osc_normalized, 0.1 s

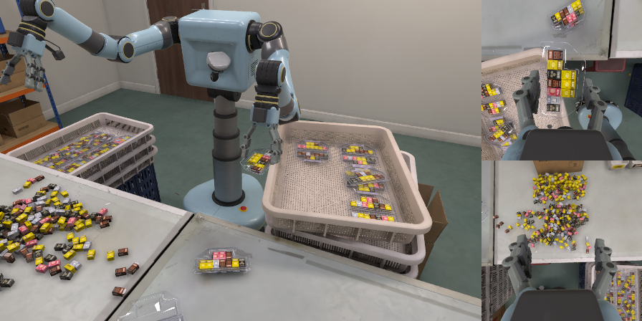R 790 -241 387, 59 0 -81, 0 -100 0, 104. L 616 418 214, 37 4 -93, -4 -100 -5, 75. Camera 1322 683 674, -77 -35 -53, -41 91 -1

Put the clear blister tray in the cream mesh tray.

[0.000, 0.000, 0.000, 0.000, 0.000, 0.000, -1.00, -0.094, 0.089, -0.038, -0.005, 0.005, 0.045, -0.34]
